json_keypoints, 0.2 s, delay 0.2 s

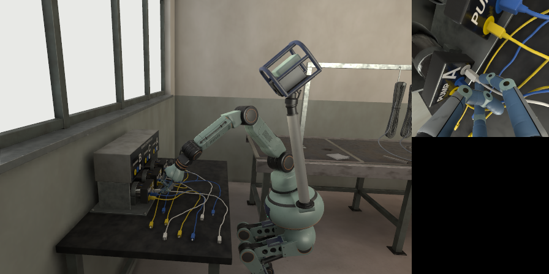R 608 301 49, 56 0 -83, -83 1 -56, 13, tips 0 29 102, 7 1 146, -8 2 146. Base. Camera 343 1421 599, 5 -97 -24, -100 -6 3
{"arm": {"points": [540.1, 300.9, 147.9, 621.4, 301.3, 58.0, 593.8, 301.6, 39.2], "thumb": [0.0, 28.7, 101.8], "index": [7.1, 1.5, 145.6], "middle": [-7.7, 2.1, 145.7]}, "base": [0.0, 0.0, 0.000]}

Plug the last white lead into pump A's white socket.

{"arm": {"points": [552.7, 304.3, 146.5, 639.3, 304.6, 60.3, 601.4, 305.2, 34.5], "thumb": [0.0, 28.6, 101.9], "index": [-17.4, -3.3, 130.1], "middle": [15.5, -4.5, 130.6]}}
